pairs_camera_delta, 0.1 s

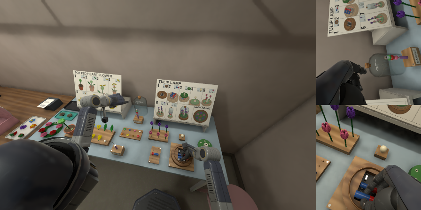R 157 333 672, -40 79 46, 17 -43 89, 1, tips 15 35 124, 17 59 125, 7 45 63, -10 43 56, -22 42 51. L -269 -5 736, -27 14 95, -91 30 -30, 72, tips 15 12 123, 16 -105 124, 6 -44 75, -10 -40 66, -22 -39 60. Base. Camera 1572, 0 -71 -71

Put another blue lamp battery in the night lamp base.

R: position x=+2 y=+3 z=+3 rotation rx=-0.1 ry=+0.1 rz=-0.1 grip=-1 thumb thumb_x=+1 thumb_y=+13 thumb_z=-5 index index_x=+2 index_y=-14 index_z=-5 middle middle_x=+0 middle_y=+0 middle_z=+0 ring ring_x=+0 ring_y=+1 ring_z=+0 little little_x=+1 little_y=+0 little_z=+1 | L: position x=+0 y=+0 z=+0 grip=-1 thumb thumb_x=+0 thumb_y=+0 thumb_z=+0 index index_x=+0 index_y=+0 index_z=+0 middle middle_x=+0 middle_y=+0 middle_z=+0 ring ring_x=+0 ring_y=+0 ring_z=+0 little little_x=+1 little_y=+0 little_z=+0 | base forward=+0 left=+0 turn_left=+0.0
